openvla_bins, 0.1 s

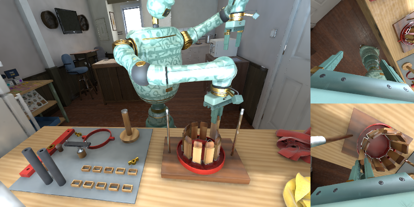R 253 66 578, 8 88 47, -88 29 -38, 13. L 425 -318 767, 9 88 46, -80 34 -49, 110. Base. Camera 543, -9 -88 -47

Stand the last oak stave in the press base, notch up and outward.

128 128 128 128 128 128 0 128 128 128 128 128 128 255 128 128 128
